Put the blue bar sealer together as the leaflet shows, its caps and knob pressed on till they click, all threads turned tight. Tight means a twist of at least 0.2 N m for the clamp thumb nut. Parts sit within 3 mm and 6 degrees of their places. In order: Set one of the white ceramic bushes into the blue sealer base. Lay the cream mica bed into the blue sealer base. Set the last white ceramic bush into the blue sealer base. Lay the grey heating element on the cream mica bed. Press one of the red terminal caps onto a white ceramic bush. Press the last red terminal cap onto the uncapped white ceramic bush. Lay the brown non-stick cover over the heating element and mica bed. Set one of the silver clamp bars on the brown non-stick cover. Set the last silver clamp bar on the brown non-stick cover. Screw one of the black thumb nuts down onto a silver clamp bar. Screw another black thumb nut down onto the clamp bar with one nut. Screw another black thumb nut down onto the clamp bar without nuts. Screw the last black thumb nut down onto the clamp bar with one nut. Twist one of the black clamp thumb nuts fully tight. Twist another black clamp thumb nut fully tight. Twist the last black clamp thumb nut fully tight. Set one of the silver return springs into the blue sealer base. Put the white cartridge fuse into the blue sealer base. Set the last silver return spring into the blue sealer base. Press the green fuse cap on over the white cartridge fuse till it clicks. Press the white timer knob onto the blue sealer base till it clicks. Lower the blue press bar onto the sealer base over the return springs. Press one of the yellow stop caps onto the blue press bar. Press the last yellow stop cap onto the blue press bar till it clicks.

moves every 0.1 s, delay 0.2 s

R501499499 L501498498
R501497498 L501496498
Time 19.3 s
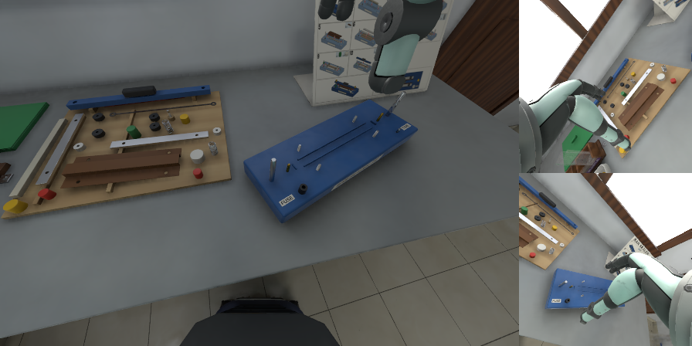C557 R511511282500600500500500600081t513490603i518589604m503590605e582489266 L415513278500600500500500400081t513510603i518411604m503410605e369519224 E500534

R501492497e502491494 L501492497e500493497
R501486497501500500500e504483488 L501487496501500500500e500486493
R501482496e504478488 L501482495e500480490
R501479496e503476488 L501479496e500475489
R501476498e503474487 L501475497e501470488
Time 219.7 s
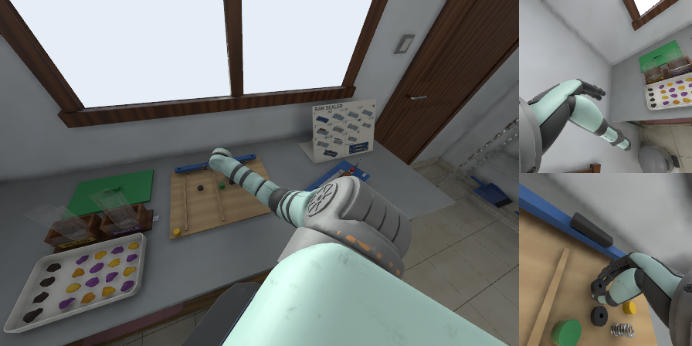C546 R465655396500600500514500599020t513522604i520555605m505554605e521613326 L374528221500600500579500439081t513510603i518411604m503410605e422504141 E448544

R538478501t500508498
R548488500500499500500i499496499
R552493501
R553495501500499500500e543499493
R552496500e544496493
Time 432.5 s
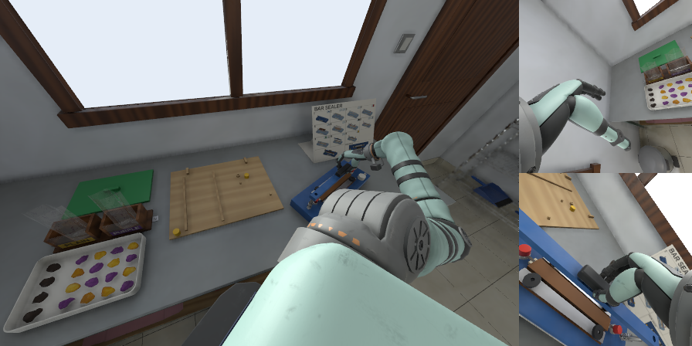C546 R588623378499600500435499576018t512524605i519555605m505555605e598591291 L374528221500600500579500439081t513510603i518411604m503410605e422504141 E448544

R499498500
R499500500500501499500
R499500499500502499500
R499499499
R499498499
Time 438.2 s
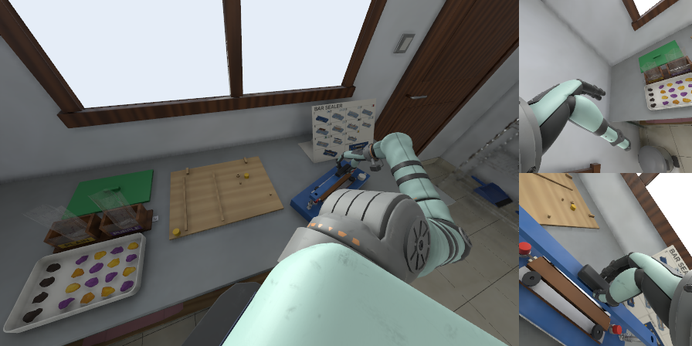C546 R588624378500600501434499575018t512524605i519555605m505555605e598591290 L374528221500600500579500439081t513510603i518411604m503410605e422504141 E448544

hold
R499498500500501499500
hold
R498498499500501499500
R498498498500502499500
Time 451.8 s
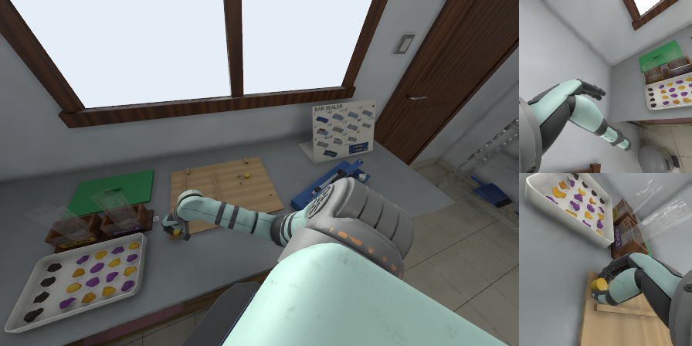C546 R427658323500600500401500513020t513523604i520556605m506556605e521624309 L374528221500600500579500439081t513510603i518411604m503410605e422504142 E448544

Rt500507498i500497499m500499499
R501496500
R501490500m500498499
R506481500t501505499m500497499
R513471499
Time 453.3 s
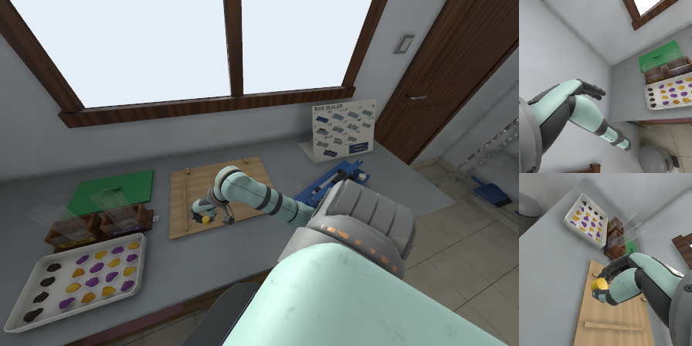C546 R461629321499600500400499507018t513525604i520555605m506555605e548620314 L374528221500600500579500439081t513510603i518411604m503410605e422504142 E448544

R512493499
hold
R501498500
hold
hold
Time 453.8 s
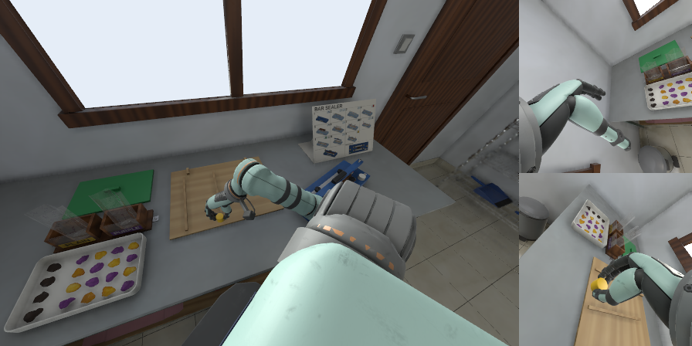C546 R471623320500600500400500504018t513525604i520555605m506555605e558615317 L374528221500600500579500439081t513510603i518411604m503410605e422504142 E448544

B498498500
B494491500
B489483500
B483474500
B477466501
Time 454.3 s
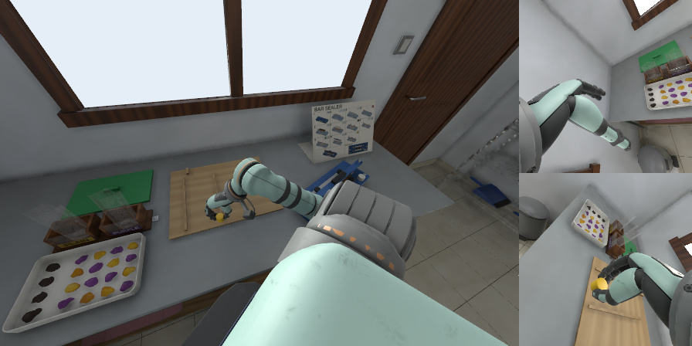C546 R472623320501600500400501504018t513525604i520555605m506555605e559615318 L374529221501600500579500439081t513510603i518411604m503410605e424504142 E448544

B472460501
B468454501
B466450500
B464447500
B464446501
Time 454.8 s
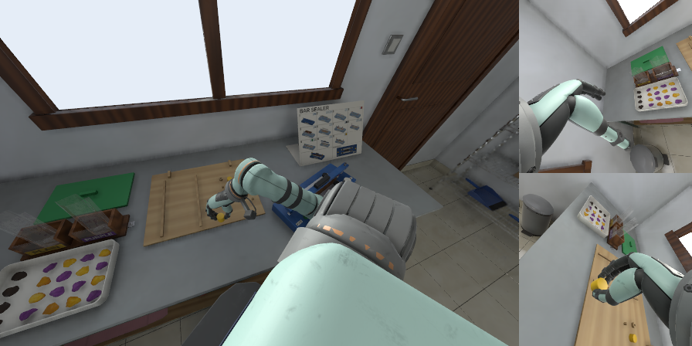C546 R472623320500600499400500504018t513525604i520555605m506555605e559615317 L375528221500600500579500439081t513510603i518411604m503410605e423504142 E448544

B464446501
B465448501
B467452501
B470457500
B474462500
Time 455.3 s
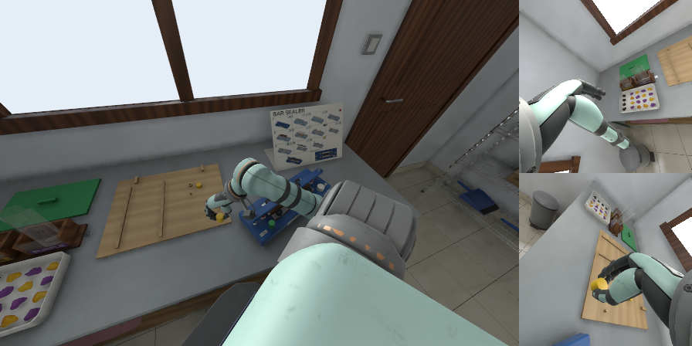C546 R471623320500600499400500504018t513525604i520555605m506555605e557615317 L374528221500600500579500439081t513510603i518411604m503410605e422504141 E448544

B480470500
B485478500
B491487500
B497495501
hold
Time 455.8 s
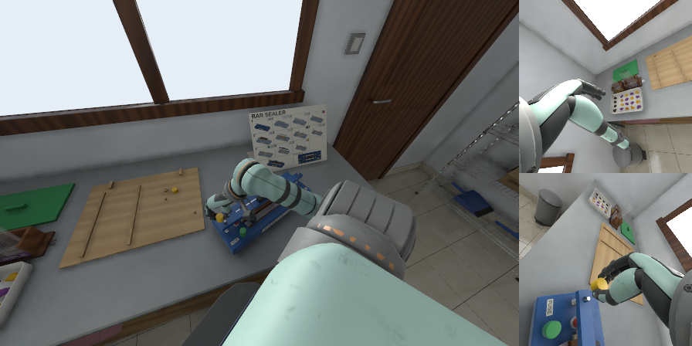C546 R470623319500600499400500504018t513525604i520555605m506555605e556615317 L374528221499600500579500439081t513510603i518411604m503410605e420504141 E448544

hold
hold
hold
hold
hold
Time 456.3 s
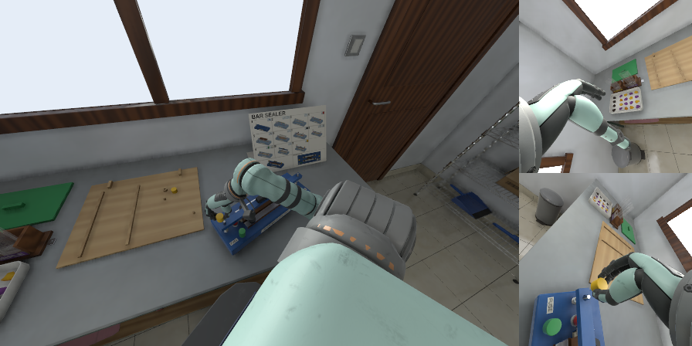C546 R472623320500600499400500504018t513525604i520555605m506555605e559615317 L374529221500600500579500439081t513510603i518411604m503410605e423504142 E448544

hold
hold
R501504500
R503508501501501500500
R503509501
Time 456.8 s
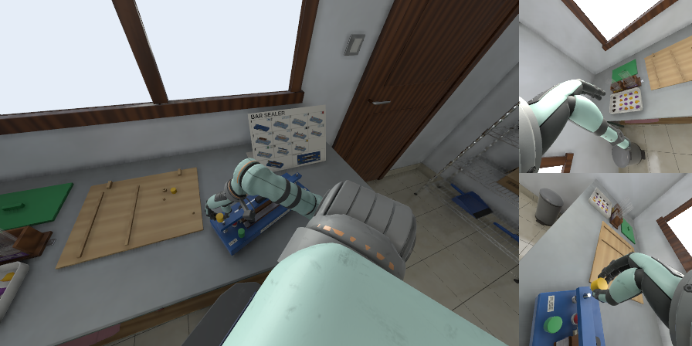C546 R471623320500600499400500504018t513525604i520555605m506555605e558615317 L374528221500600500579500439081t513510603i518411604m503410605e422504142 E448544

R502508500
R500504500
R500501500
hold
hold
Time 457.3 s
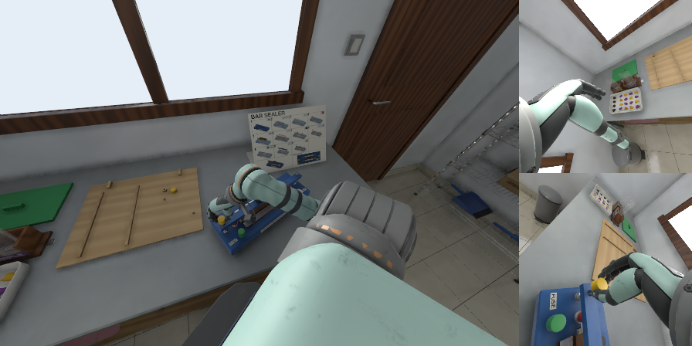C546 R472628320500600500400500505018t513525604i520555605m506555605e559617313 L374528221500600500579500439081t513510603i518411604m503410605e422504142 E448544

hold
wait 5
R500499499
Rt501506499m499496499
hold
hold
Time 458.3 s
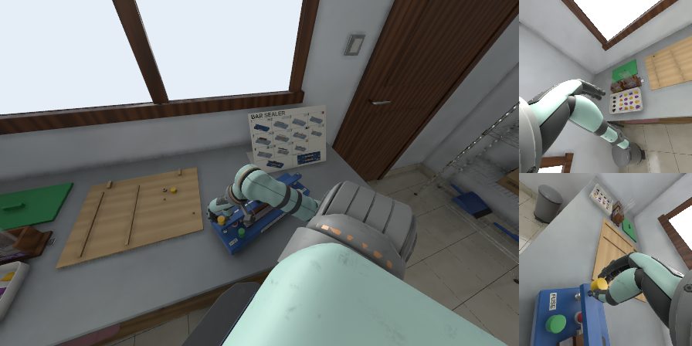C546 R472628320500600500400500505018t513525604i520555605m506555605e559617313 L374528221500600500579500439081t513510603i518411604m503410605e422504142 E448544

hold
hold
hold
R502500503
R504503505499501501500
R503507503
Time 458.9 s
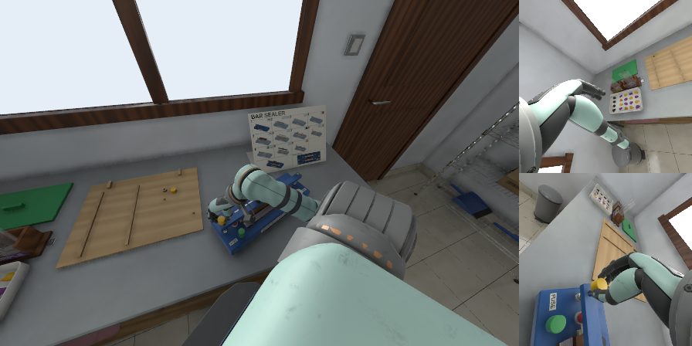C546 R472628320500600500400500505017t513524605i520555605m505554605e559617313 L374528221500600500579500439081t513510603i518411604m503410605e422504142 E448544

R502509501
R501509500e501505489
R501508500e500505490
R501504500
Rt499507498
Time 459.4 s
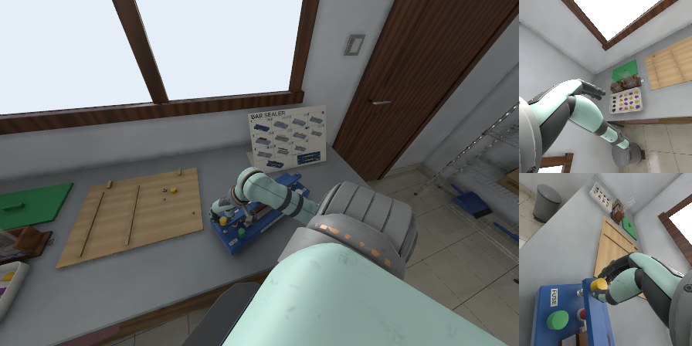C546 R472633322499600499400499506017t513524605i520555605m505554605e561618309 L374528221500600500579500439081t513510603i518411604m503410605e422504142 E448544

hold
hold
hold
hold
hold
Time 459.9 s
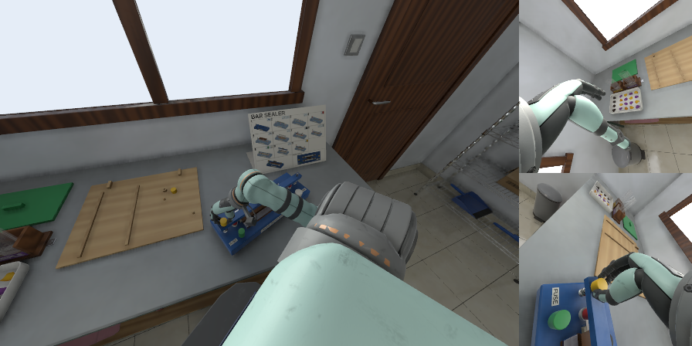C546 R473634322499600499400499506017t512525604i520555605m505554605e561619307 L374528221500600500579500439081t513510603i518411604m503410605e422504142 E448544

R500499499t502517495i499491498m500493497
Rt504530487i498484495m500486493
R500499499t506540477i497479491m499480489
Ri497479491
R499501499t507540476m498480489
R499503499i499478491
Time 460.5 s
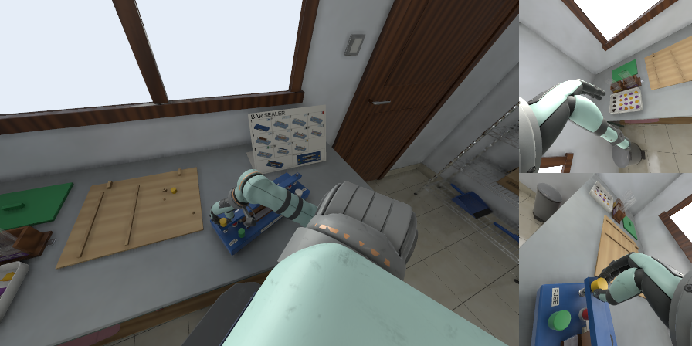C546 R472634322499600499400499506015t512526604i518554605m506553605e561619307 L374528221500600500579500439081t513510603i518411604m503410605e422504142 E448544

R500506499i498479491
R500509499
R500511499
R500512499
R500513499
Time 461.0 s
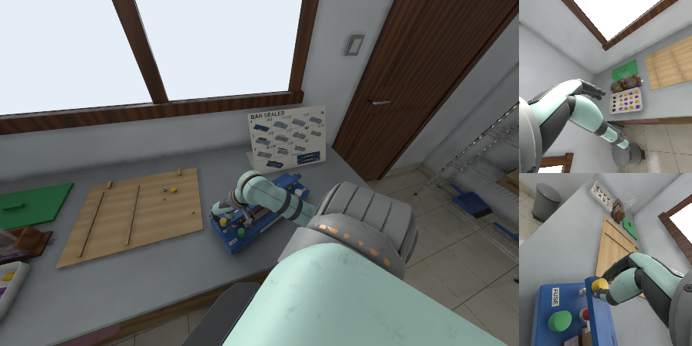C546 R472635322498600500400498506015t511526604i514553605m505553604e561619307 L374528221500600500579500439081t513510603i518411604m503410605e422504142 E448544

R500514499
hold
Rm499482492
hold
hold
R501509499
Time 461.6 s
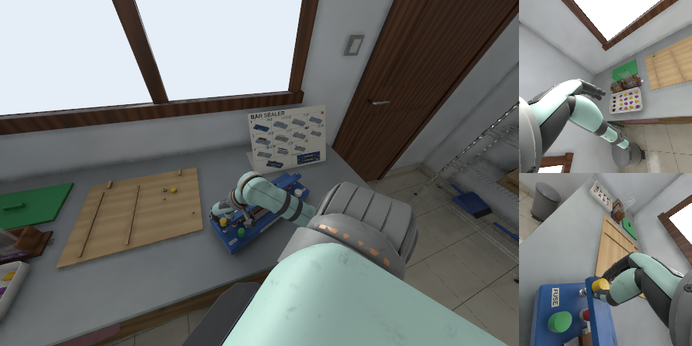C546 R472636322498600501400498506015t510525604i515552604m506552603e561619307 L374528221500600500579500439081t513510603i518411604m503410605e422504142 E448544

R501505499
R500502499
R500499498
R500498498
R500497498
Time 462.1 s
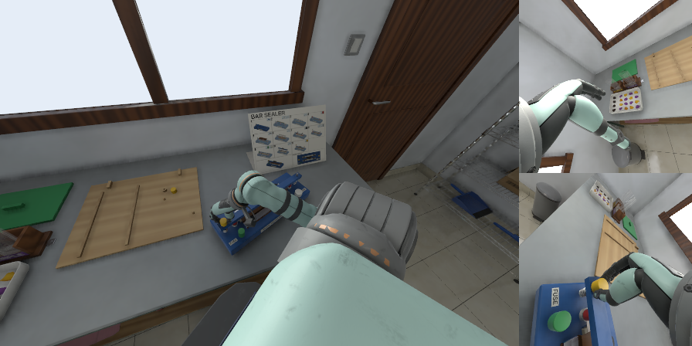C546 R472635322499600500400499506015t511525604i515552604m506552604e561619307 L374528221500600500579500439081t513510603i518411604m503410605e422504142 E448544

hold
Rm498481489
hold
hold
R500498500
hold
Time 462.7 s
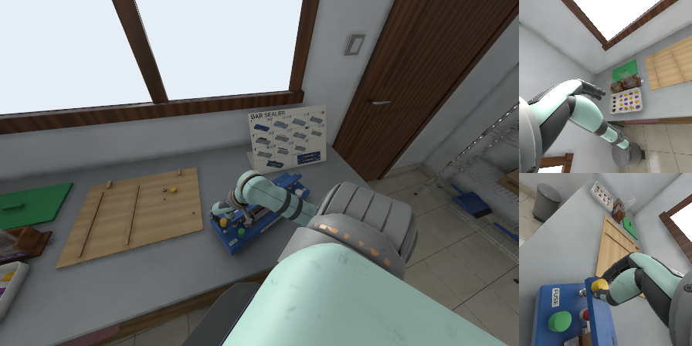C546 R472635321499600499400499506014t510525604i514553605m503551604e561619307 L374528221500600500579500439081t513510603i518411604m503410605e422504142 E448544

R500498500500500500500m502484491
hold
hold
hold
hold
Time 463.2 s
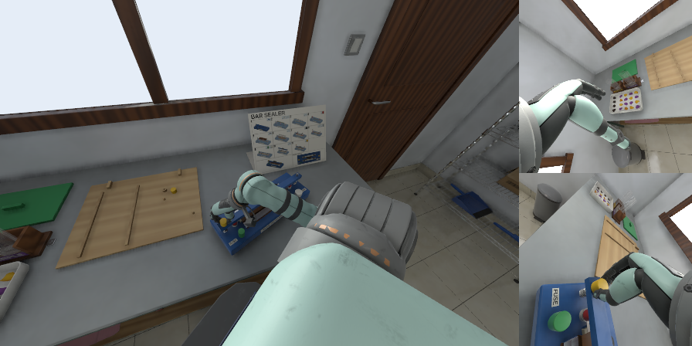C546 R472635322499600500400499506014t511525604i514553605m504551604e561619307 L374528221500600500579500439081t513510603i518411604m503410605e422504142 E448544

Rt505542475
hold
hold
hold
R500497498
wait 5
R500498498t501524491i502488496m500491496
Rt501500500i500499500m500499500e498502498
R500499498t500499500i499501500m500501500
Rt500499500i499502500m500502500
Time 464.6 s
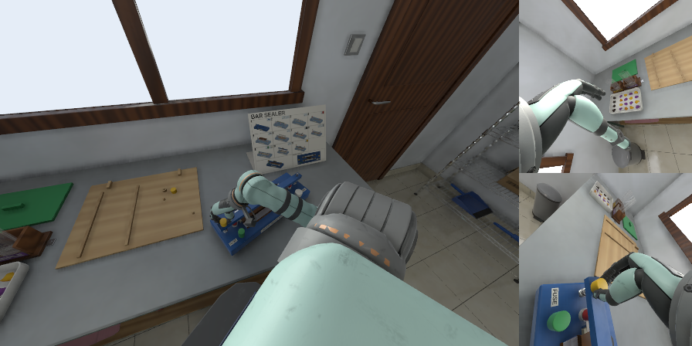C546 R472635322499600500400499506015t511524604i516553605m505551604e561619307 L374528221500600500579500439081t513510603i518411604m503410605e422504141 E448544

R501499499t500499500i499503500m500503500
Rt500499499i499503500m500503500
R501498500t501492499i500509500m500510500
R501496500t502492499i502509500
R501491499t501495500i504506500m501507501
R499487501i503501500
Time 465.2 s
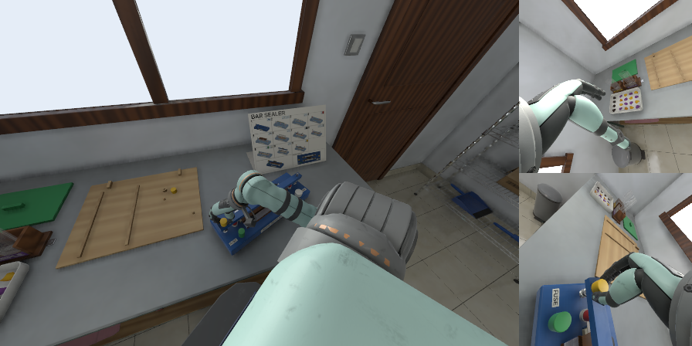C546 R472635322499600499400499506024t511520604i515557605m505556604e561619307 L374528221500600500579500439081t513510603i518411604m503410605e422504142 E448544

R489484509500504500500t500501501i503500501
R478485517500508500500i502500500e472500520
R467493525500511500500e462504516
R461502530500513500500e457505511
R459505531501514500500e457504508
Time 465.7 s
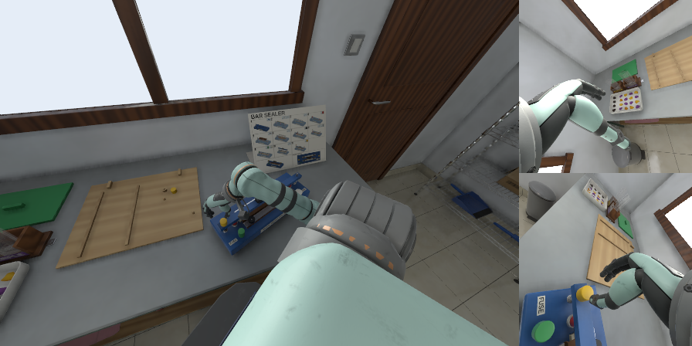C546 R467629325499600499401499512036t512515605i519563606m506563605e554618314 L374528221500600500579500439081t513510603i518411604m503410605e422504142 E448544

R459505531501515500500e457501507
R459505531501515500500e457498506
R459505531501515501500e457496506
R459505531501515501500e458493506
R459505531501514500500
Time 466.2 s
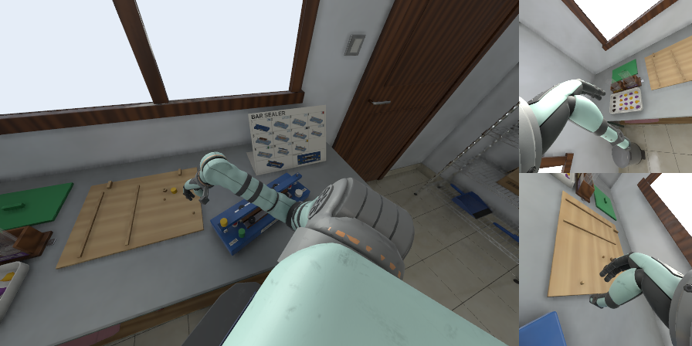C546 R444631343500600499407501538035t512515605i520563605m506563605e530619319 L374528221500600500579500439081t513510603i518411604m503410605e422504142 E448544

R459505531501514500500
R459506532501515501500
R459507531501515501500
R462509529501514500500
R472518523502510500500
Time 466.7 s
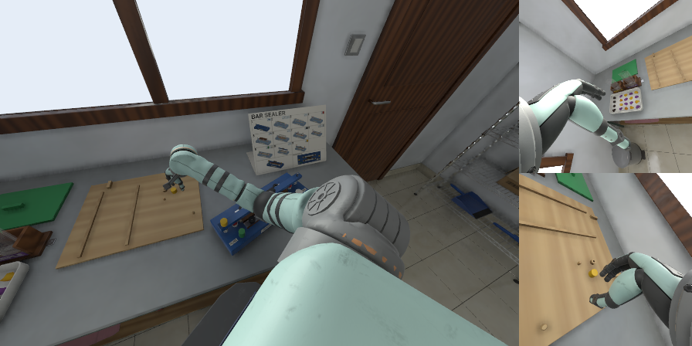C546 R421635360500600499421501562035t512515605i520563605m506563605e506611323 L374528221500600500579500439081t513510603i518411604m503410605e423504141 E448544

R483525514502506501500
R493521507501503501500
R499513502
R502507500
R502503499
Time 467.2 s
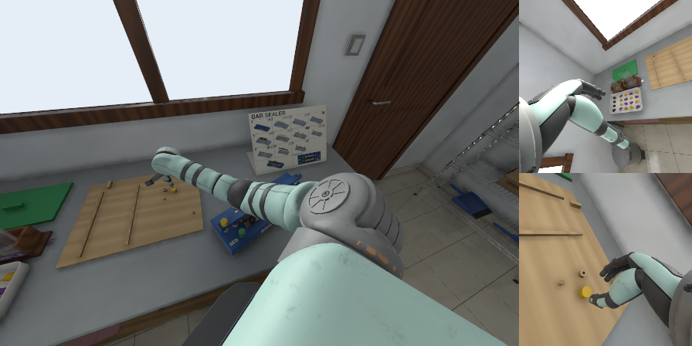C546 R407645371501600499433501574035t512515605i520563605m506563605e491601324 L375528221500600500579500439081t513510603i518411604m503410605e423504141 E448544

hold
R501499500
hold
hold
hold
hold
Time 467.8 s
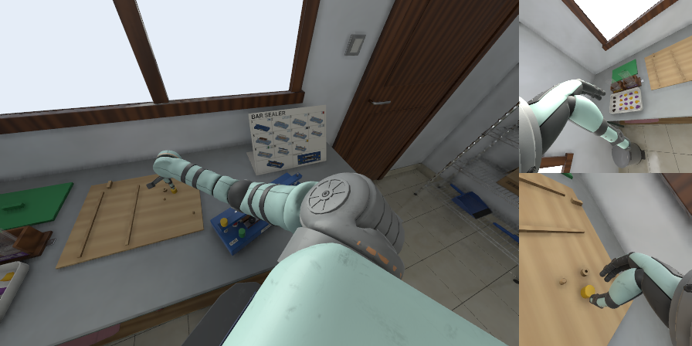C546 R407647371500600500433500574035t512515605i520563605m506563605e491601324 L375528221500600500579500439081t513510603i518411604m503410605e423504141 E448544

hold
R501504500
R502511501
R502517501
R502520501
R502515500
R501508500
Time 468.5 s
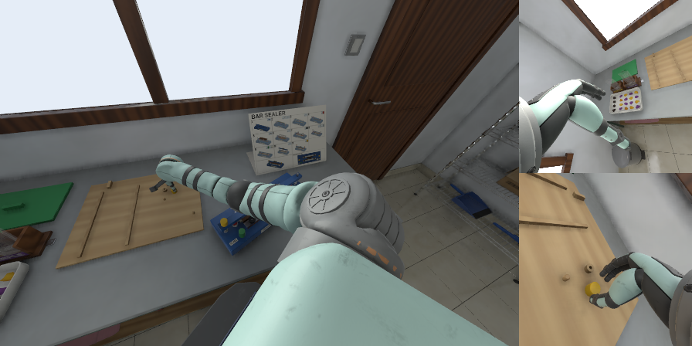C546 R407654371500600500433501574035t512515605i520563605m506563605e490601323 L375528221500600500579500439081t513510603i518411604m503410605e423504141 E448544

R501503500
hold
hold
Rt500506500i500496500m500495500
hold
Rt500506500i500496500m500495500
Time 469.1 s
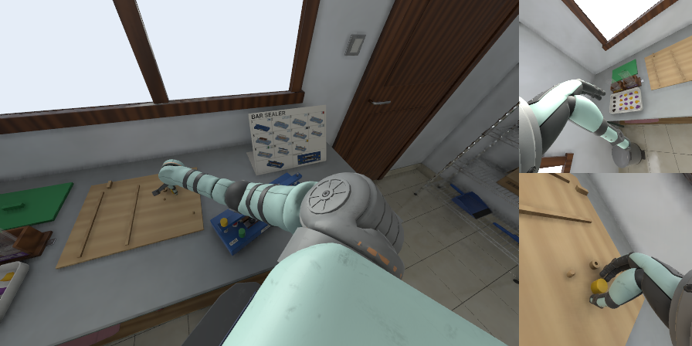C546 R407658371500600500433500574035t512515605i520563605m506563605e489601323 L375528221500600500579500439081t513510603i518411604m503410605e423504141 E448544

Rt500506499i500496500m500495500
Rt500505499i500496500m500495500
Rt500505500i500496500m500495500
Rt500499500i500496500m500499500
Rt500498500i500496500
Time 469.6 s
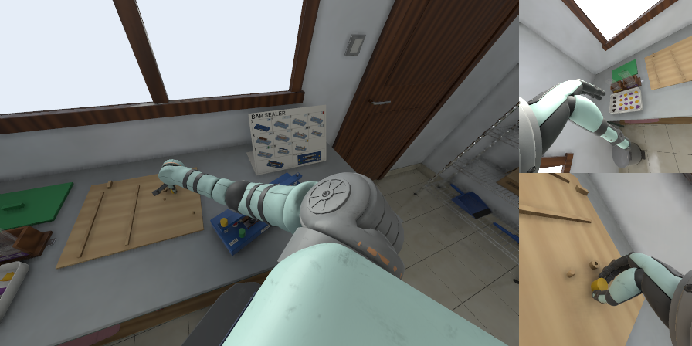C546 R407658371500600500433500574020t513524604i520557605m506555605e489601323 L375528221500600500579500439081t513510603i518411604m503410605e423504141 E448544

Rt500502499i500501500m500498499
Rt501508499i500500499m500496499
Ri500501500
Rt501505499i500499500m500498499
R501495500m500497499
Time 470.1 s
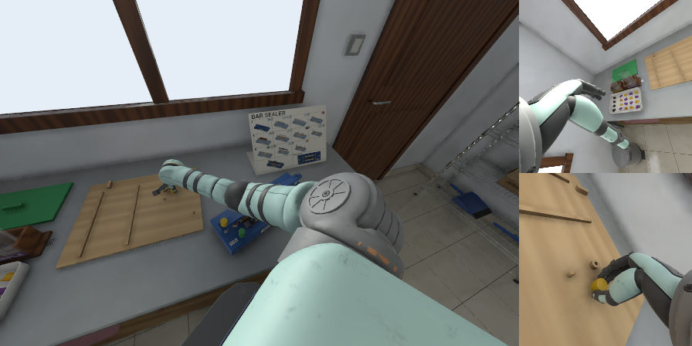C546 R407658371500600500433500574018t513524604i520556605m506554605e489601323 L375528221500600500579500439081t513510603i518411604m503410605e423504141 E448544

R501490500t500504499i499497500
R507482500500501501500
R517475500500503501500
R530476501500505500500t500505499i500498499
R543483503500507500500t500506499m499496499
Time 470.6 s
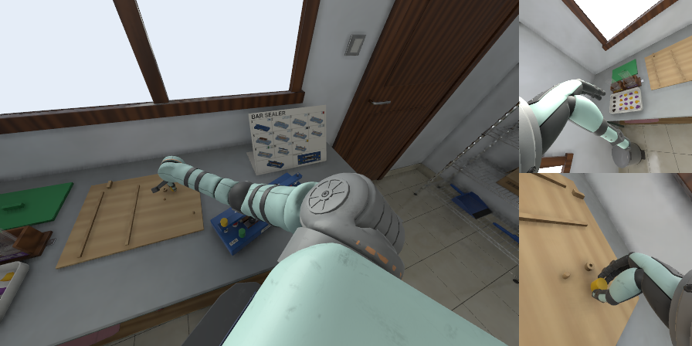C546 R409652371500600500434500575018t513524605i520555606m506554605e491602323 L375528221500600500579500439081t513510603i518411604m503410605e423504141 E448544

R551487504500508500500t500508498i500497499m499495499
R553489503500508499500e539518497
R552490503500509499500t500507498e537514496
R552490503500509500500
R552490503499508499500
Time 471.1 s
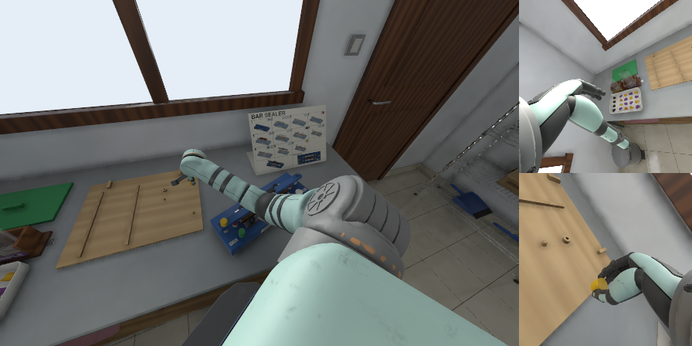C546 R433644373499600500445499583017t513525604i520555605m505554606e510614322 L375528221500600500579500439081t513510603i518411604m503410605e422504141 E448544

R552490503499508499500
R552490503500509499500
R552490503500509499500
R552490503500509500500
R552490503500509500500
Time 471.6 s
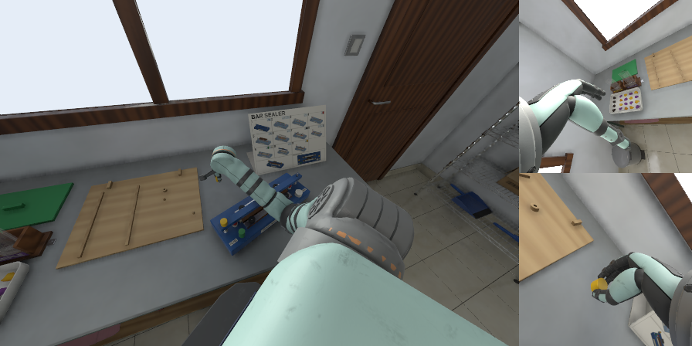C546 R461639375499600500459499591017t513525604i520555605m505553606e529620318 L374528221500600500579500439081t513510603i518411604m503410605e422504141 E448544

R552490503499509499500
R552490504499508499500e529500492
R552490503500508499500e530498492
R552490503500509499500e528498490
R551490503500509500500
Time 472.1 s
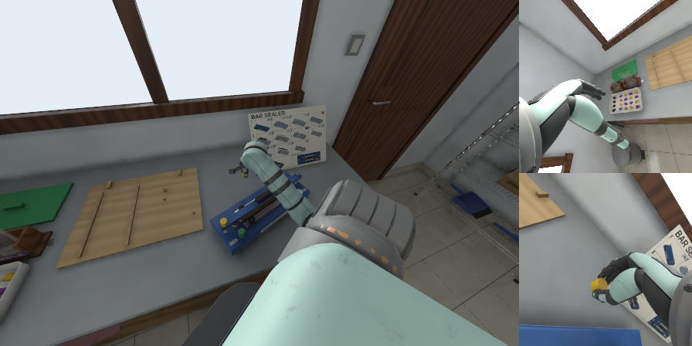C546 R490633377499600500474500597017t513525604i520555605m505553606e545622312 L374528221500600500579500439081t513510603i518411604m503410605e422504142 E448544

R551489503500509500500
R551489503500508499500
R551490503500508499500
R551489503500509500500
R551489502500509500500t499507499m500496498
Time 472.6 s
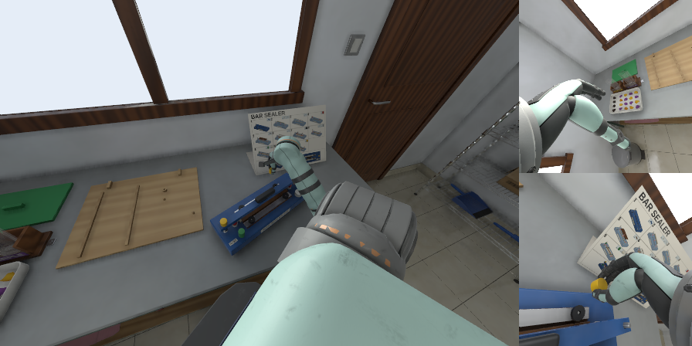C546 R518628379500600500490500599017t513525604i520555605m505553606e560620306 L374528221500600500579500439081t513510603i518411604m503410605e422504142 E448544

R546494502500508499500
R537501502500506499500
R524506501500504499500
R511508500
R502506500
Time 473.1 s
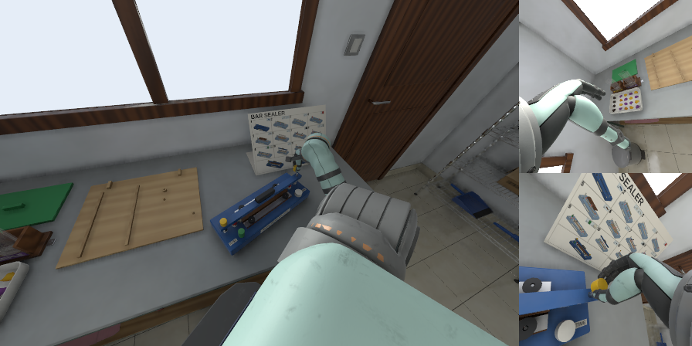C546 R542626381500600500504500600017t512525605i520555605m505554605e571616300 L374528221500600500579500439081t513510603i518411604m503410605e422504142 E448544

R499503500500500500500
hold
hold
hold
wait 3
R500502499
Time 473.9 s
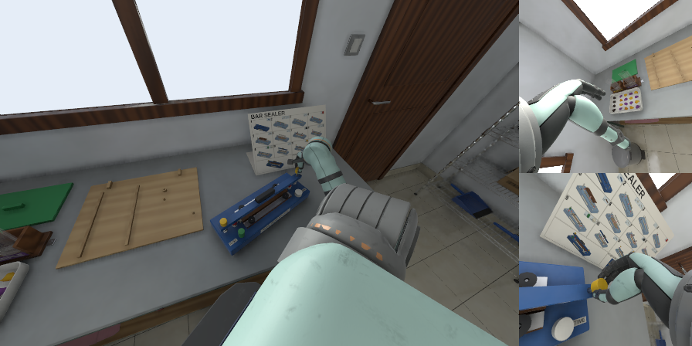C546 R543629381500600500505500600017t512525605i520555605m505554605e572616298 L374528221500600500579500439081t513510603i518411604m503410605e422504142 E448544

R501505499
R501506500
R500507500
R500507499
R501506499
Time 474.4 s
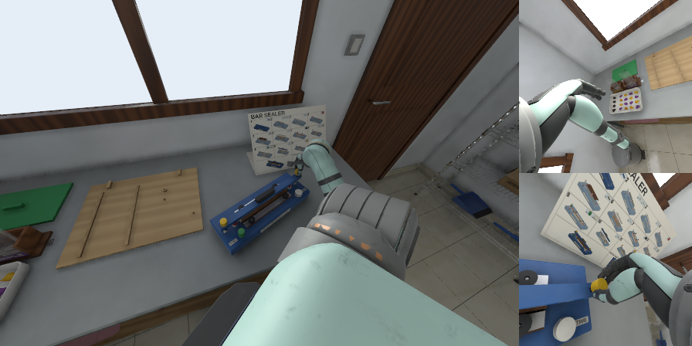C546 R543631381500600500505500600017t512525605i520555605m505554605e572617297 L374528221500600500579500439081t513510603i518411604m503410605e422504142 E448544

R500503500
hold
hold
hold
hold
hold
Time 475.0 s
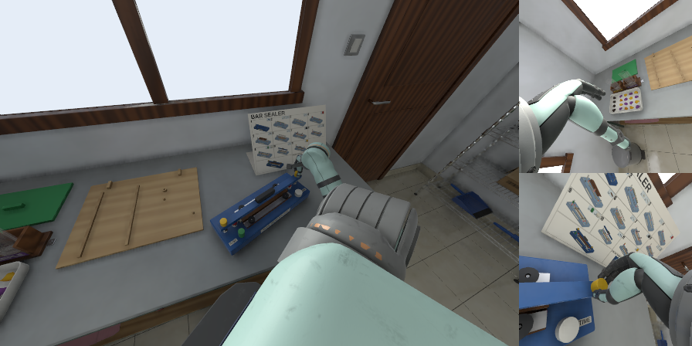C546 R543634381500600500505500600017t512525605i520555605m505554605e572617296 L374528221500600500579500439081t513510603i518411604m503410605e422504142 E448544

Rt502517494i499492498m500491496
Rt504531486i498485495m500484492
Rt507541476i497479491m499479488
R500499499
R500501499t507540476i497479491m497477488
R500503500m498477487
R500506500
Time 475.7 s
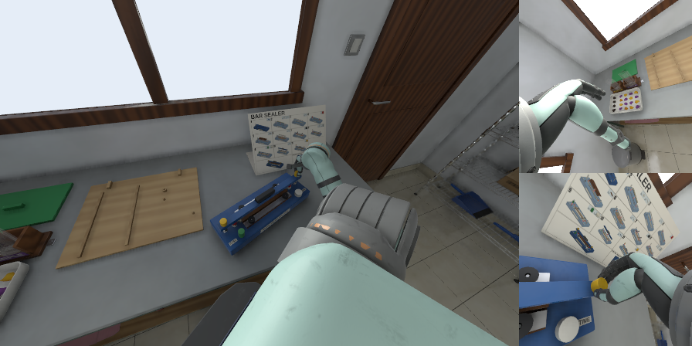C546 R543634381500600500505500600014t511527604i519554605m506553605e571617295 L374528221500600500579500439081t513510603i518411604m503410605e422504142 E448544

R500509500
R500511500
R500512501t510539476i494482492m498477488
R501513501
R501513501
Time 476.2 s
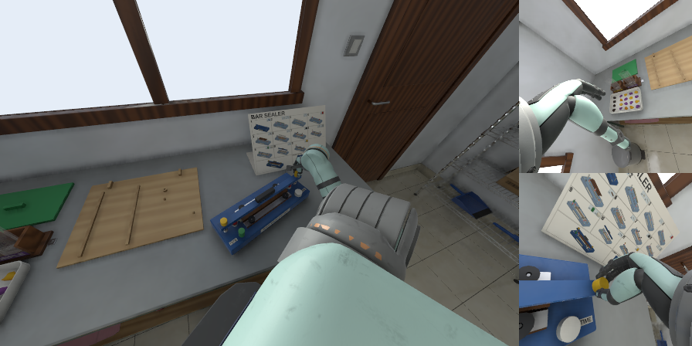C546 R543635382500600501505499600012t508529603i523552604m506554605e572618296 L374528221500600500579500439081t513510603i518411604m503410605e422504143 E448544

hold
hold
R500509502
R500505502
R500502502
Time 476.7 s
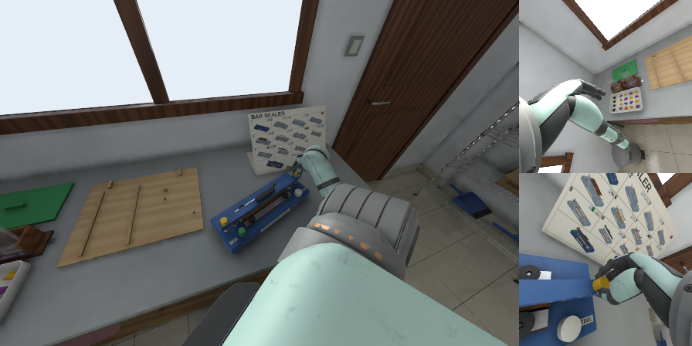C546 R543636382500600502505498600011t508529603i525550604m506555605e572618296 L374528222500600500579500439081t513510603i518411604m503410605e422504143 E448544

R500499502
R500498501
R500498501
hold
R500498501
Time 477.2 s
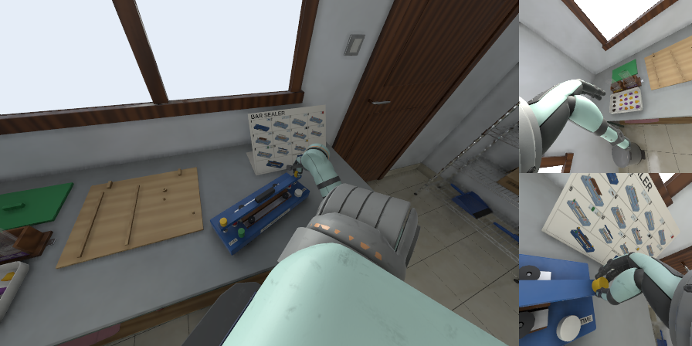C546 R543635381500600501505499600011t509529603i525550604m506554606e572618295 L374528221500600500579500439081t513510603i518411604m503410605e422504142 E448544

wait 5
R500497500
Ri492484493
R500497500
hold
Ri495480491
hold
hold
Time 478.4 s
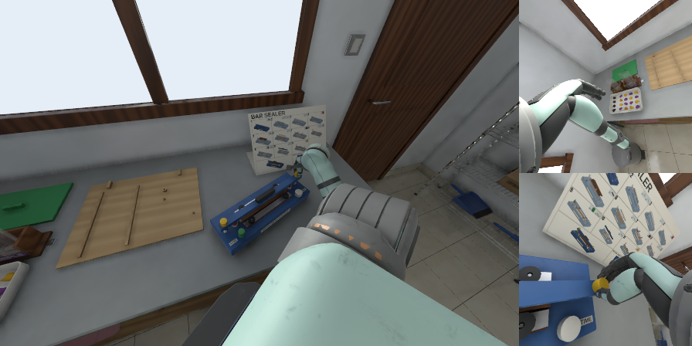C546 R543635380500600501505499600013t508528603i520554605m505554606e572618295 L374528221500600500579500439081t513510603i518411604m503410605e422504142 E448544

Rt509539476i501476489m499478488
hold
hold
R501498499t504522491i499488496m500489495
R501499499t500499500i497500500m501500500
